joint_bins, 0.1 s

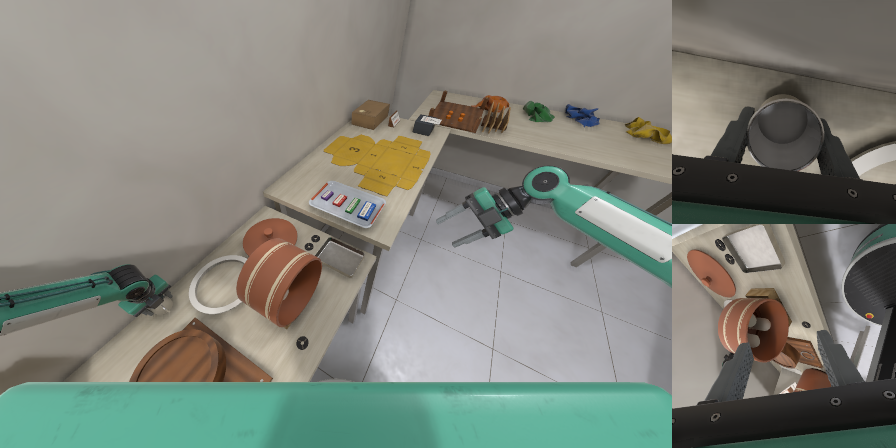R joints 48 71 -51 109 116 -70 65, 509 -296 318, 0 69 -73, -61 -58 -54, 63. L joints 60 79 -105 97 55 -49 99, 434 591 33, 13 23 -96, 87 -49 0, 57. Torso joints 699. Base. Head 0 48. Camera 133 0 768, 67 0 -75, 0 -100 0

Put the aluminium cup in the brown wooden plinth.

128 128 128 128 128 128 128 147 130 132 130 133 128 126 126 111 128 128 128 128 128 128
